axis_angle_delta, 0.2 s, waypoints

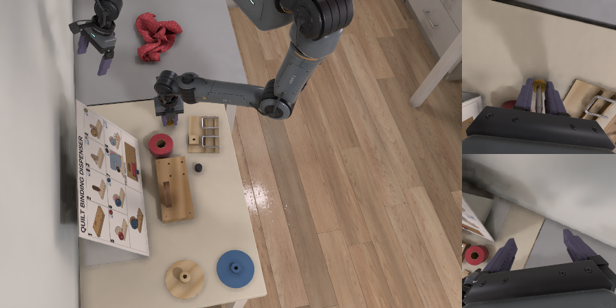R 428 -260 232, 42 -2 -91, 19 -98 11, 94. L 267 -62 22, 0 0 -100, -92 38 0, 27. Base. Camera 651 707 1299, -34 -37 -87, -83 55 9

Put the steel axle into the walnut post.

left position: 0.0 0.0 0.5; gripper: 0.0
base: 0.0 0.0 0.0
